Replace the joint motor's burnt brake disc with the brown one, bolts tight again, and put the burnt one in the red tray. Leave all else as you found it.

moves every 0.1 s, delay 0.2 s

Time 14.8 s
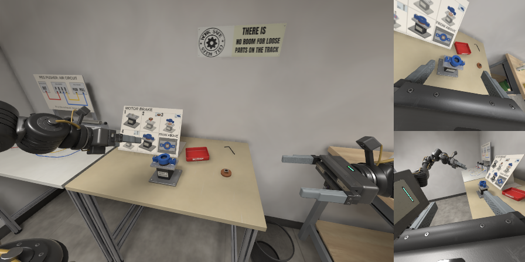C526 R560563318402509520520501598110e637588249 L438566360547552571588467466110e356534274 E529526

hold
R500498500 L500498500
R500492500e500493500 L500492500e500493500
R500485500e500485500 L500485500e500485500
R500477500e500478500 L500477499e500478500
R500472499e500474501 L500472499e501475500
R500472499e500474501 L500471500e501474500
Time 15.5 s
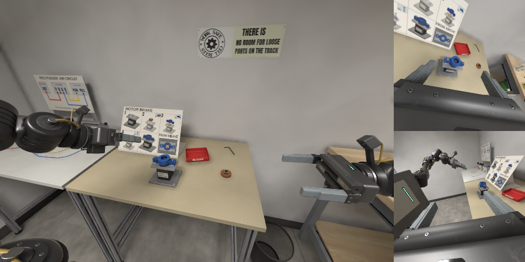C526 R560562318402509520520501598110e637588249 L438565360547552571588467466110e356533273 E529526

R500475500e500475500 L500475500e500475500
R500476500e500476500 L500476500e500475500
R500476500e500476500 L500477500e500476500
R500476500e500476500 L500476500e500476500
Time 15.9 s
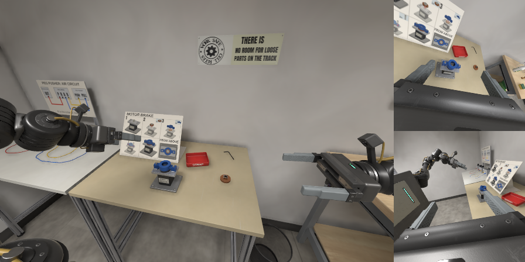C526 R560561318402509520520501598110e637588249 L438564360547552571588467466110e356533274 E529526

R500477500e500476500 L500476500e500477500
R500477500e500477500 L500477500e500477500
R500477500e500478500 L500478500e500477500
R500479500e500479499 L500479500e500478500
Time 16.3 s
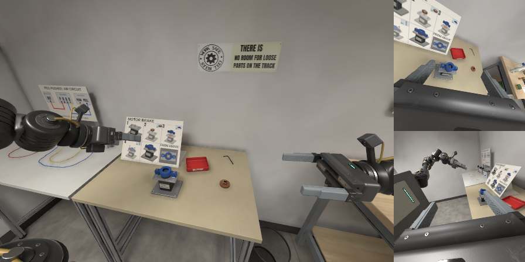C526 R560561318402509520520501598110e637587249 L438564360547552571588467465110e356533273 E529526

R500484499e500481498 L500483499e499481501
R500491499 L500490499e499488501
Le500495501
hold
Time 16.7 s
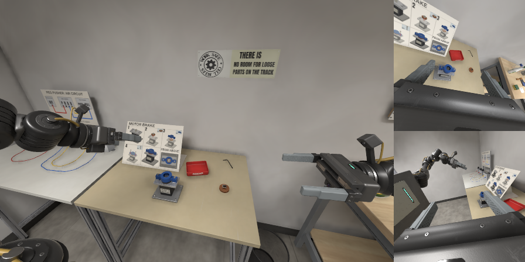C526 R560562318402509520520501598110e637588249 L438565360547552571588467466110e356533273 E529526

hold
hold
hold
R500499500 B500500501
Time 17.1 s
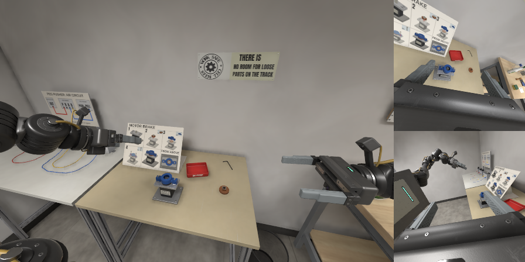C526 R560563318402509520520501598110e637589248 L438566360547552571588467466110e356534274 E529526

B500500507
B500500517
B500500528
B500500538
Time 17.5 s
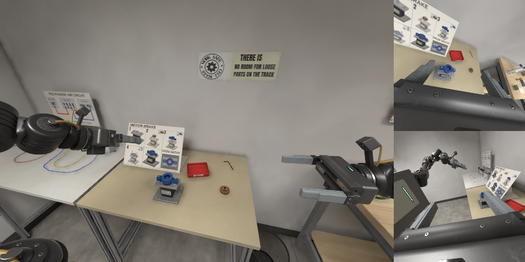C526 R560563318402509520520501598110e637589248 L438566360547552571588467466110e356534275 E529526

R498499500 L498500500 B500500547
B500500555
B500500563
R499500500 L499499499 B500500570
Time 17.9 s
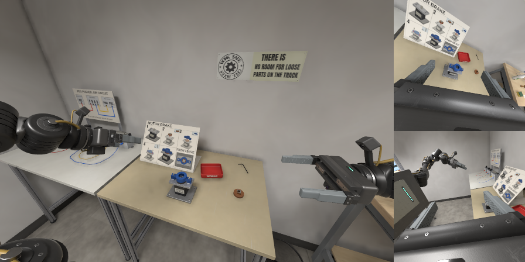C526 R560563318402509520520501598110e638589246 L438566360547552571588467466110e357534276 E529526

B500500575
B500500579
B500500582
B500500583
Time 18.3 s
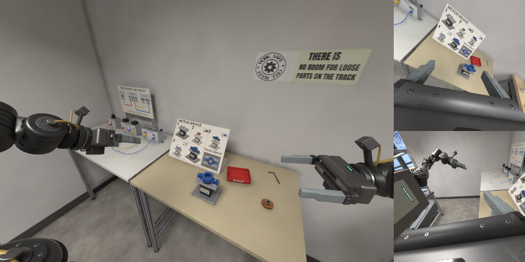C526 R559563318402509520520501598110e638589245 L438566360547552571588467466110e358534277 E529526

L500500499 B500500582
B500500580
B500500577
B500500574
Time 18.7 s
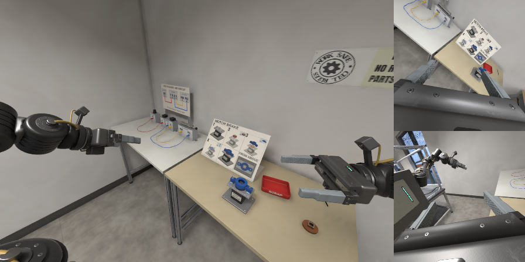C526 R559563318402509520520501598110e638589245 L438566360547552571588467466110e358534277 E529526

B500500568
B500500560
L501500500 B500500552
B500500542
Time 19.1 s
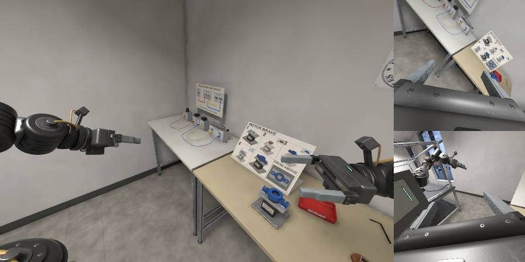C526 R559563318402509520520501598110e638589246 L438566360547552571588467465110e358534276 E529526

R502500499 L502499500 B500500533
L502499500 B500500523
B500500513
L502500500 B503500501
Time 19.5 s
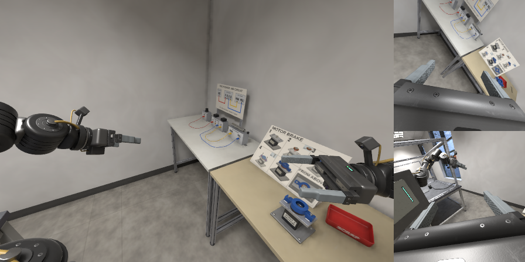C526 R560563318402509520520501598110e638589248 L438566360547552571588467465110e357534274 E529526

B512500490
R502500501 B524500479
B537499469
R505503505 L505502506 B548498460
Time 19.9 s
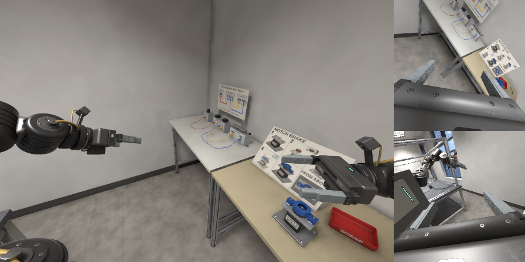C526 R560562318402509520520500598110e637589250 L439565360548552571588467465110e356534273 E529526

R505502503 B557498453
L504501503 B562497450
B565497447
B566497446
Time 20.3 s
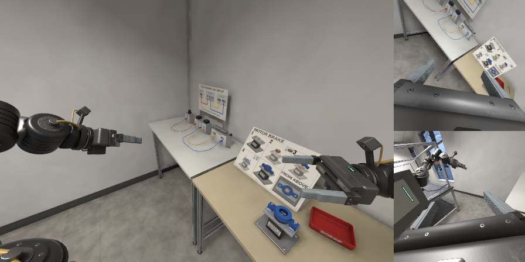C526 R560563318402509520520501598110e635589248 L439566360547552571588467465110e354534268 E529526

B563497450
B557497453
B550498460
B539498469
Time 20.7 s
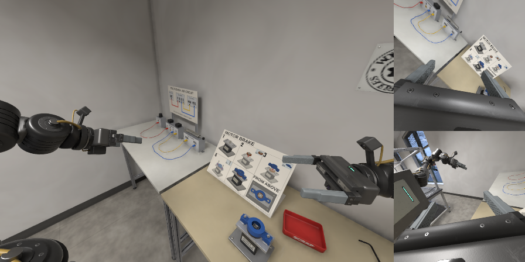C526 R560563317402509520520501598110e635588247 L439566360547553571588467466110e354534268 E529526

B527499479
L496498495 B515499489
R496498497
hold
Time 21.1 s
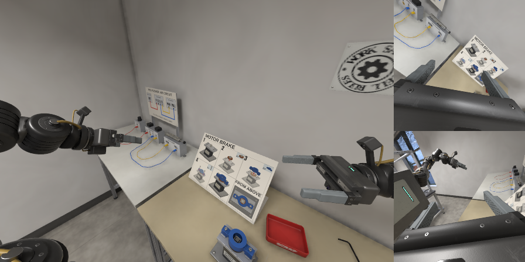C526 R560563318402509520520501598110e636588247 L439566360547553571588467466110e355534272 E529526

hold
hold
hold
hold
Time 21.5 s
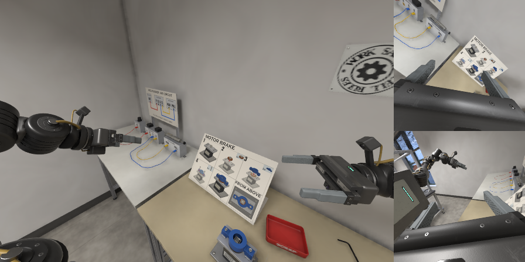C526 R560562318402509520520501598110e638589249 L439566360547552571588467465110e357534274 E529526

hold
hold
B500500500 E497503
E479519
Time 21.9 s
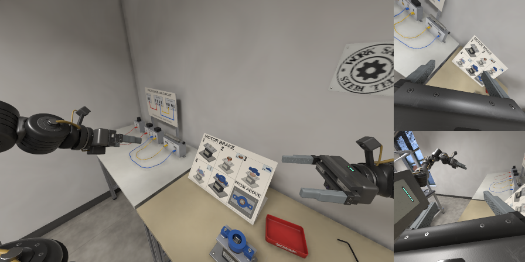C526 R560563318402509520520501598110e637589249 L439566360547552571588467466110e356534274 E529526

E448546
E414576
E391597
E386601
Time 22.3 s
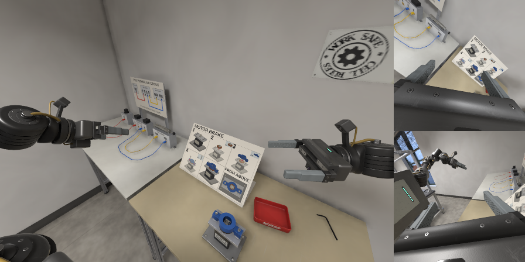C532 R549560325401509509509501600110e634586265 L423563353539552576591467476110e352532257 E522532

E401588
E433560
hold
hold
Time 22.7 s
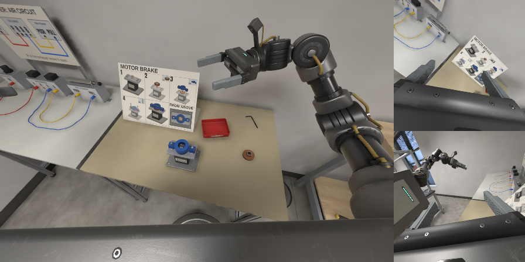C555 R502552340407509465464501593110e604578323 L376555311502552585593467518110e353523194 E496555

hold
hold
hold
hold
R506507504499504498460
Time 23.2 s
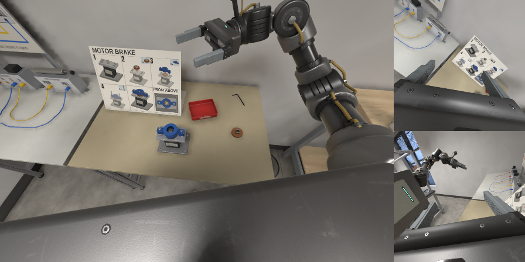C559 R493550341410509457457501590110e596576332 L371554302495552585591467525110e357522183 E492559

R512516509498508495460
R519525515497513493460
R523530518496516491460
R525533519496518490460
R526534519496518490466
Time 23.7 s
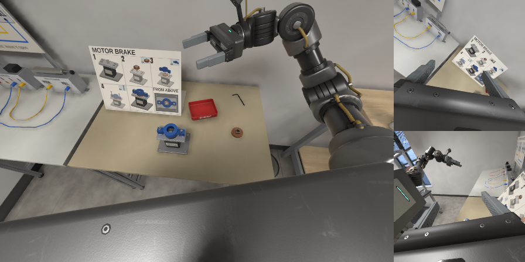C559 R497556344407513466466505594093e602578329 L371554302495552585591467525110e357522183 E492559

R526534519496518490500
R526535520496518490500
R526534520496518490500
R527535519495518489500
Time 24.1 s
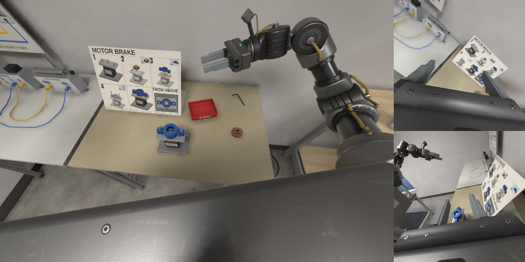C559 R507569352404524488491513599045e613582322 L371554302495552585591467525110e357522183 E492559

R527534519495517489500
R527534519496517490500
R527534519496518490500
R528534519496518490500
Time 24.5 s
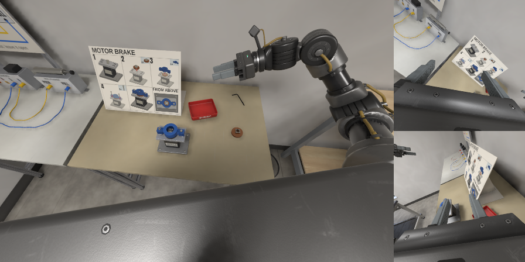C559 R517582359408537508516519597045e622583315 L370553302495552585591467525110e357522183 E492559

R528534518496518490500
R528534519496518490500
R529534518496518489500
R529534518495518489500
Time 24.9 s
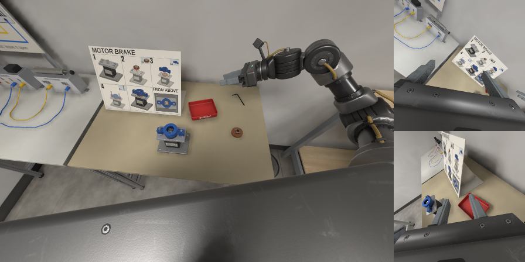C559 R528595367417550527541520589045e627583310 L371554302495552585591467525110e357522183 E492559

R529534518495518489500
R529534518496518490500
R530534518496518490500
R530534517496518490500
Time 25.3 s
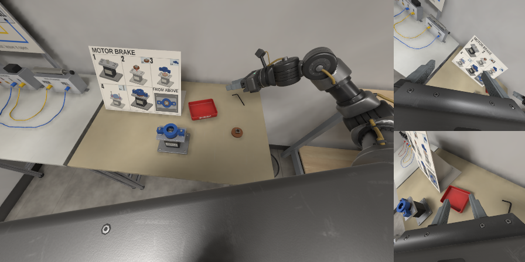C559 R539609374434562541564518575045e629584307 L371554302495552585591467525110e357522183 E492559

R530533517496518489500
R530533516496518489500
R530533516496518490500
R529532515496518490500
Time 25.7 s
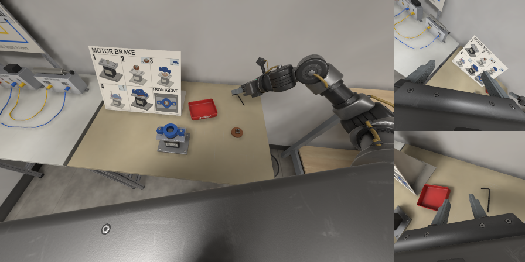C559 R550622381454573551582512557045e628585307 L371553302495552585591467525110e357522183 E492559

R526528513496515491500
R520521511497512493500
R512513506498507496500
R505505502500503498500
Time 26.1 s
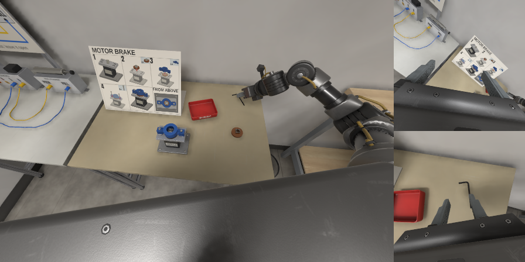C559 R562634386476580555593503536045e625587309 L371554302495552585591467525110e357522183 E492559

hold
hold
hold
hold
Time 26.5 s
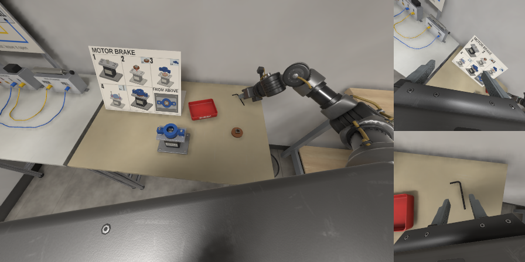C559 R565637388482581555595500530045e624588310 L371554302495552585591467525110e357522183 E492559

R500511505500501500483
R501522509
R501527510
R501523509500501500500
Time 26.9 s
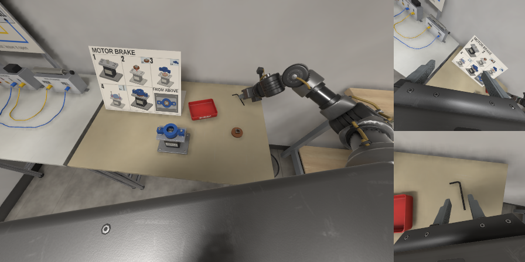C559 R565640389483581555596500530033e624589310 L371554302495552585591467525110e357522183 E492559

R501518505
R500512502
R500506500
hold
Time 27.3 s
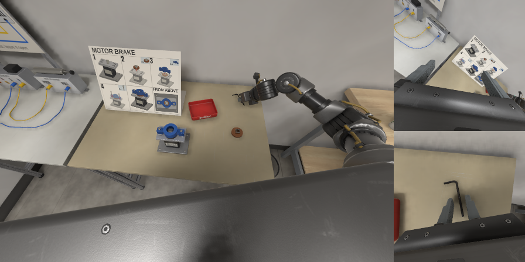C559 R565648392484582555596500529028e621593309 L371554302495552585591467525110e357522183 E492559

hold
R500500500
hold
hold
R500502500
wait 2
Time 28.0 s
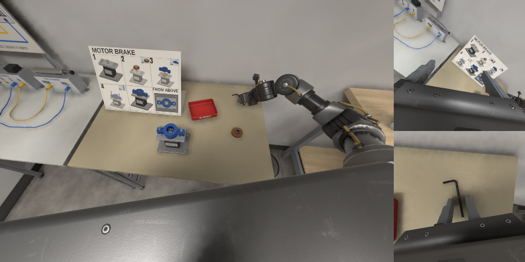C559 R565649392483582555596500529028e621594309 L371554302495552585591467525110e357522183 E492559

hold
R500501500
R500500500500500500472
hold
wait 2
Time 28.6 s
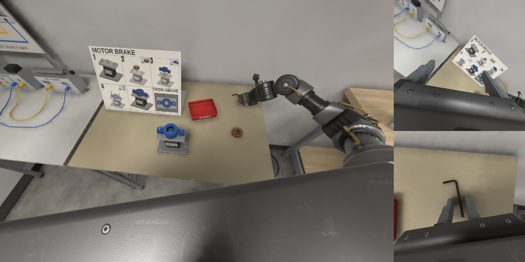C559 R565650392483581556596500529028e621594309 L371554302495552585591467525110e357522183 E492559

hold
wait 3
R500492500 L506503507498503499460
R499484499 L513507514495507497460
R495475497501498501500 L521512523492512495460
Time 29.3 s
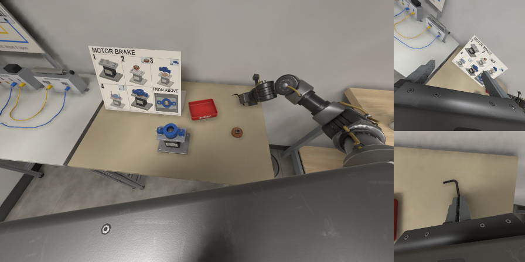C559 R565650392483581556596500529005e621594309 L371554302495552585591467525110e357522183 E492559

R489473495502496502500 L525514527491514495460
R481475490504494503500 L527513527491513495460
R475481486505492504500 L526511523492511496465
R472485482506490504500 L524509519493510496500
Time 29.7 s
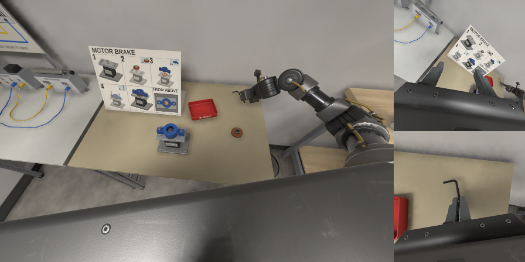C559 R563642391481580556595501531005e622591310 L377557309509560580592464516065e351523196 E492559

R472485482506490505500 L524509517494510496500e497489531
R472485483506490505500 L524509517494509496500e506467525
R473486484506490505500 L525509518494509497500e511454524
R470484482507489505500 L531510520493511496500e514454533
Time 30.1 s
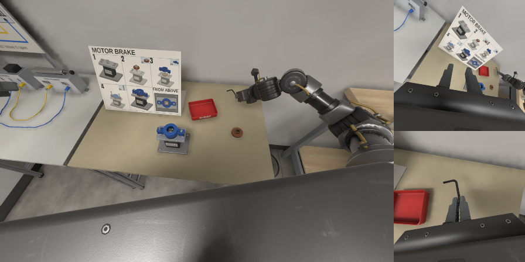C559 R553635385471575559591503542005e624591308 L387562317523566571592460507030e346525212 E492559

R463480478509487506500 L539512523492513495500e514462546
R456477473510485507500 L546514525490514494500e514469556
R454477472510484508500 L550515524490515494500
R454476471510484508500e493517493 L552515521491515494500
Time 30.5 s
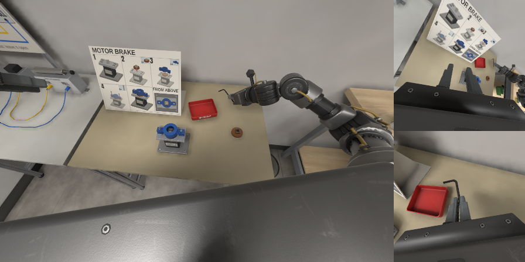C559 R541628378457567561583504555005e625593305 L399566325536571560590456498030e350508225 E492559

R454476471510484508500e490518495 L554515518491515494500
R454476470510484508500 L555514515491515494500
R455476471510484508500 L555513513491515494500
R455476470510484508500 L556513510491514494500
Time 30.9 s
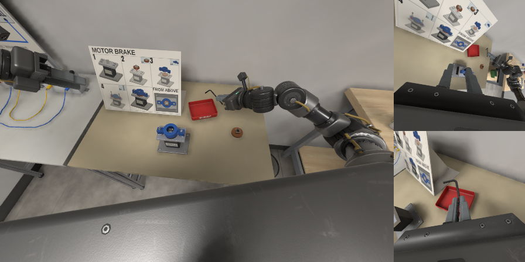C559 R523619366438554558570503572005e623599303 L419572334552575541585448487030e358499249 E492559

R455475470510484508500 L556513507490514494500
R455475469510484508500 L557512503490515494500
R455475469510484508500 L557511500490516494500e526515549
R455476469510484508500 L552509498491514494500e522519543
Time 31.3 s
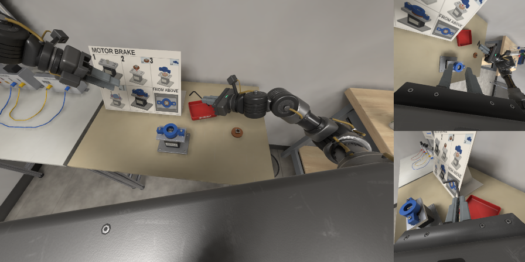C559 R506610355422539549553498585005e617605303 L440577338564575520577440479030e368498270 E492559

R456476469510484508500 L542507497492512495500e519517534
R459477471510486507500 L529504496494508497500e515511523
R466481475508488506500 Le507506511
R477487482506492504500 L504500498500501499500
